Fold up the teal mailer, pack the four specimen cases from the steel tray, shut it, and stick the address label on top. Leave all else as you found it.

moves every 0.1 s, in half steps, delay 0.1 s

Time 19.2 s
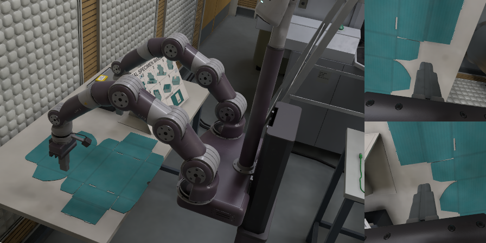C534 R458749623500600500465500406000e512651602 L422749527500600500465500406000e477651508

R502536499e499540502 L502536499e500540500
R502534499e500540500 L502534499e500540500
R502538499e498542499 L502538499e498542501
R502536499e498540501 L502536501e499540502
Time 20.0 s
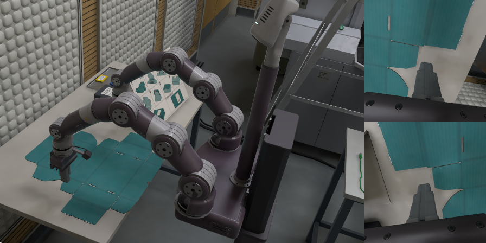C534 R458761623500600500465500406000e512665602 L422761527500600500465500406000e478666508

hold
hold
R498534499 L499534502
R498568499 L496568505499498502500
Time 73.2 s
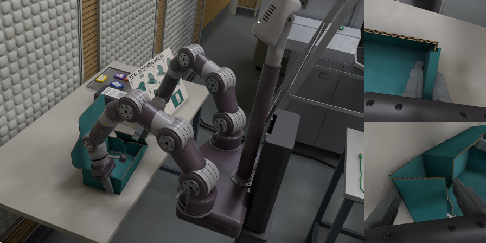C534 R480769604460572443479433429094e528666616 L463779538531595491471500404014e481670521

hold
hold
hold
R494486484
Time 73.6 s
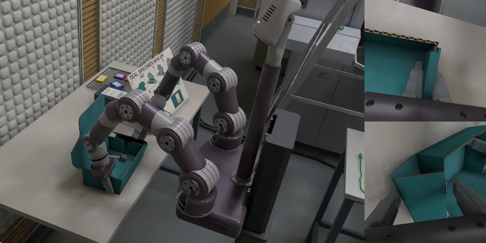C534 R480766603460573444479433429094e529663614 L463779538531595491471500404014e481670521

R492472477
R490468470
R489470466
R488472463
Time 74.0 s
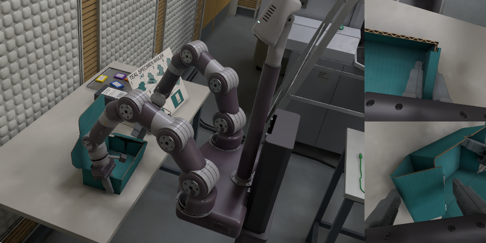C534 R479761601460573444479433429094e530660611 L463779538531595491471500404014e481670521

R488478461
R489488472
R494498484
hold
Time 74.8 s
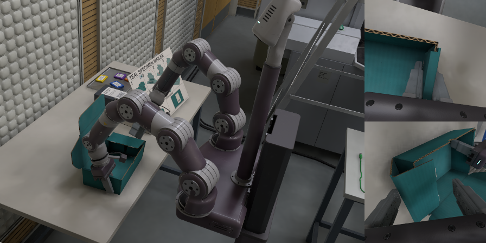C534 R478756596461572443479433429094e532656607 L463779538531595491471500404014e481670521

R513530550
R514552546
R509560534
R503552511
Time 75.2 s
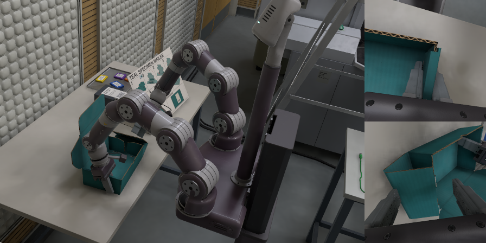C534 R480761604461571442480432429094e531661614 L463779538531595491471501404014e482670521

R498538493
R498520487
hold
hold
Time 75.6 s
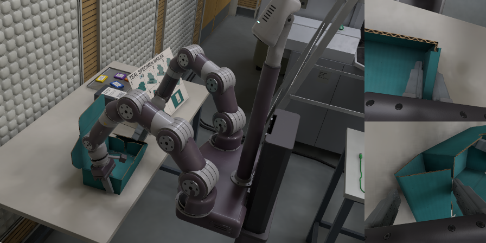C534 R480769605461571442480432429094e528667617 L463779538530595491471500404014e482670521

hold
hold
hold
hold
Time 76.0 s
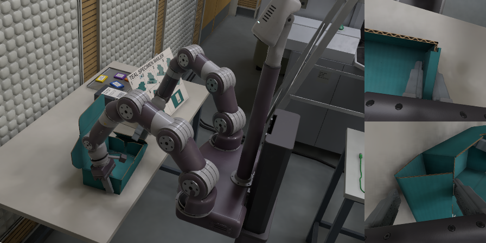C534 R480770605460572442480432429094e528667617 L463779538531595491471501404014e482670521

R497492489
R496484478
R494474471
R494468471500500500488
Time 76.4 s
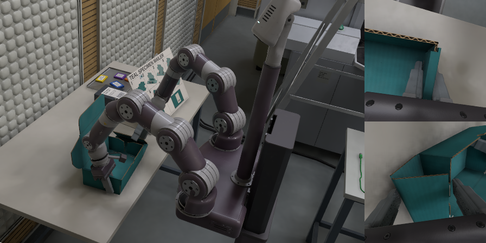C534 R480768603460572443480432429094e528666615 L463779538531595491471500404014e482670521

R491470472506496493500
R492480471515492486490
R492492471523488480490
R492500469524486474490
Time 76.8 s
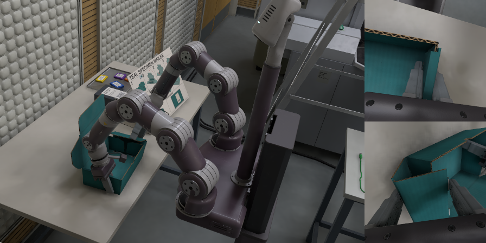C534 R478763598465577446478437425081e528659608 L463779538531595491472500404014e481670521

R494504471521486471490
R494506471519486472490
R491510468516490482490
R489510466513496491492
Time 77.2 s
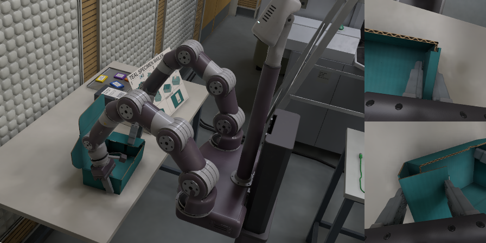C534 R477763592485590458474456414068e524656600 L463779538531595491471500404014e482670521

R494506477507498498500
hold
hold
R500500500500500500500 L500500500500500500500
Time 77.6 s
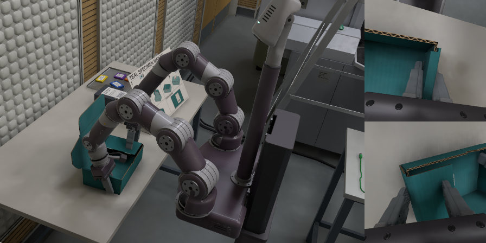C534 R476764588490593464475463411060e522656595 L463779538531595491471501404014e482670521

hold
R501498498
hold
hold
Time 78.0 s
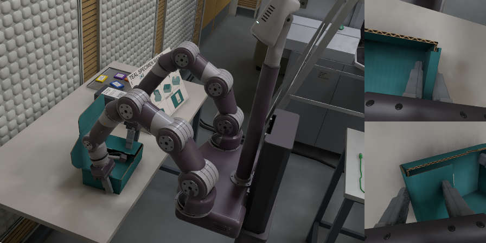C534 R475765588490593464475463411060e522656595 L463779538529595492471500404014e482669521

hold
L510506495498500491500
R502498499499502502500 L515510492496500486500
L515512492
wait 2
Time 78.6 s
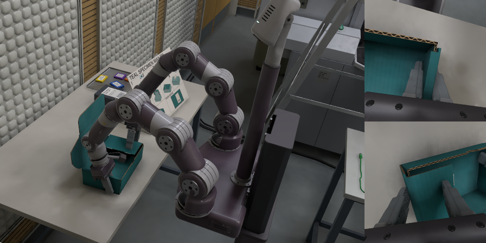C534 R476764588489593464474463411060e522656595 L463779538531595491471501404014e481670521

R501498498
R501500498502500499500
R501510496519500493500 L512512493496500491500
R499520496535500487496
R499526498541500487500
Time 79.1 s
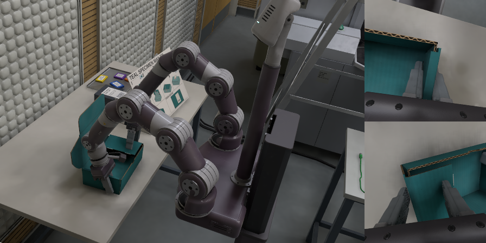C534 R476765588491595469474468409060e522655594 L463779538531594491471500404014e481670521

R500528500539500486482
R505526504525498480500
R510528501506498473503
R514532502495498467500
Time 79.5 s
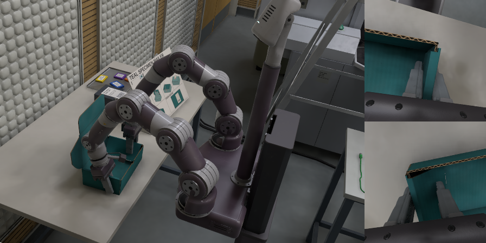C534 R476770589502600494472495404041e517657586 L463779537531594491471500404014e481670521

R515530504493498467505
R517526507496500465500
R515522506497500468500
R512514510497500480500
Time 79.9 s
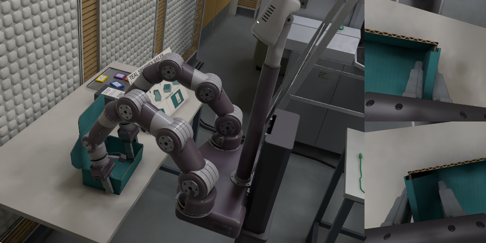C534 R479776590526596491472499404047e508667588 L463779537531594491471500404014e481670521

R509506513498500493460
R505500510500500500460
R504498507500498500469
R499498502
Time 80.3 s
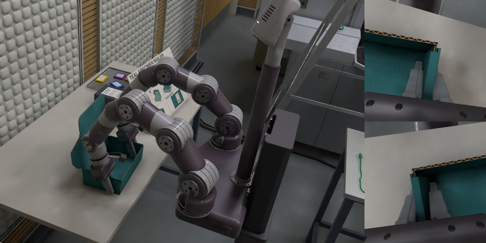C534 R480778592534593490472500404013e505671590 L463779537532594490471500404014e481670521

R500496500500500500500
hold
R500494500
hold
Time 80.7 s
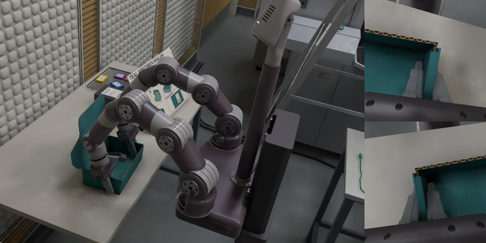C534 R480777592535593491473501404013e505671590 L463779537532594491471500404014e481670521

hold
hold
R500504500498500501509
R500510500
R501514498
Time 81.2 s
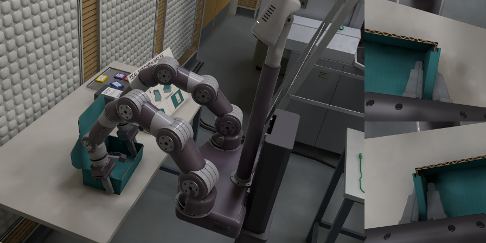C534 R480777592535593491473500404013e505671590 L463779537532594491471500404014e481670521

R501518498500500500509
R501524498
R502526499
hold
